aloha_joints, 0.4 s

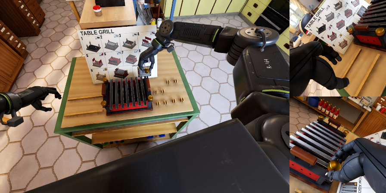R joints 84 45 -97 79 129 -63 -55, 523 -161 174, -25 8 -96, 20 98 3, 19, tips 13 21 104, 20 53 106, 6 53 105, -8 35 49, -18 34 44. L joints 101 86 -113 130 73 -38 15, 433 259 214, 9 -6 -99, -81 57 -10, 40, tips 13 -13 104, 20 -66 105, 5 -66 105, -9 -34 55, -18 -32 50. Torso joints 732. Base. Head -18 59. Camera 118 -20 626, 48 -16 -86, -31 -95 0
[1.769, 1.504, -1.967, 2.272, 1.275, -0.672, 0.253, 0.50, 0.013, -0.013, 0.104, 0.020, -0.066, 0.105, 0.005, -0.066, 0.105, -0.009, -0.034, 0.055, -0.018, -0.032, 0.050, 1.462, 0.789, -1.700, 1.371, 2.260, -1.101, -0.955, 0.24, 0.013, 0.021, 0.104, 0.020, 0.053, 0.106, 0.006, 0.053, 0.105, -0.008, 0.035, 0.049, -0.018, 0.034, 0.044, 0.732, 0.000, 0.000, 0.000, -0.313, 1.035]

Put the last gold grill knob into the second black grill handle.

[1.768, 1.504, -1.967, 2.272, 1.275, -0.671, 0.253, 0.50, 0.012, -0.013, 0.104, 0.020, -0.066, 0.105, 0.005, -0.066, 0.105, -0.009, -0.034, 0.055, -0.018, -0.033, 0.050, 1.422, 0.771, -1.695, 1.342, 2.252, -1.089, -0.989, 0.05, 0.014, 0.030, 0.103, 0.019, 0.047, 0.104, 0.006, 0.051, 0.104, -0.008, 0.035, 0.049, -0.018, 0.034, 0.045, 0.732, 0.000, 0.000, 0.000, -0.313, 1.035]
